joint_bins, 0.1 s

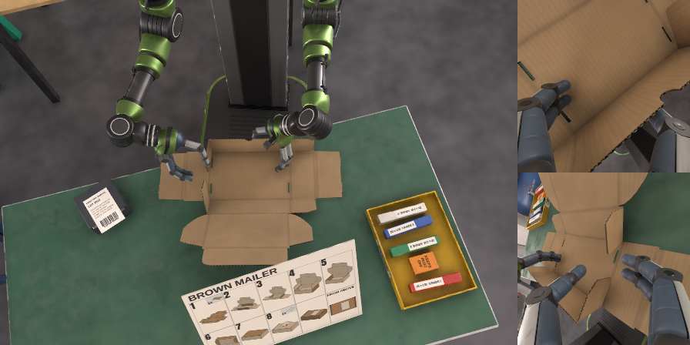R joints 12 -1 90 77 -102 52, 493 -103 889, 35 64 -69, 45 -76 -47, 50, tips 0 -34 145, 12 33 147, -12 33 146. L joints 1 -10 102 51 -103 51, 410 92 831, 26 -34 -91, -61 -79 12, 92, tips 0 55 145, 12 -54 147, -12 -54 147. Torso joints 684. Base. Camera 1007 178 2210, -36 -7 -93, -9 100 -4

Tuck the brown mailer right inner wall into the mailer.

128 128 129 128 128 128 101 128 128 128 128 128 128 128 128 128 128 128 128 128 128 128 191 128 128 128 128 128 128 128 128 128 128 128 128 128
